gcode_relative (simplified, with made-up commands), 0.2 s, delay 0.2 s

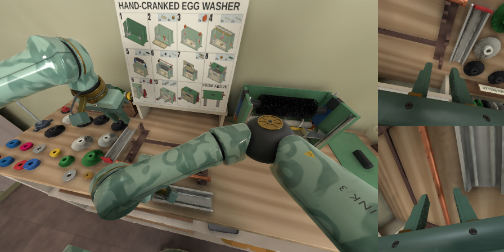R 372 154 42, 56 0 -83, -83 0 -56, 42. L 466 301 172, 28 0 -96, -1 100 0, 31. Base. Head 11 45. Camera 199 16 455, 69 13 -71, 19 -98 0

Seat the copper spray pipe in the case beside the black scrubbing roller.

T1 G91 G1 X-0.2 Y0.2 Z-0.9
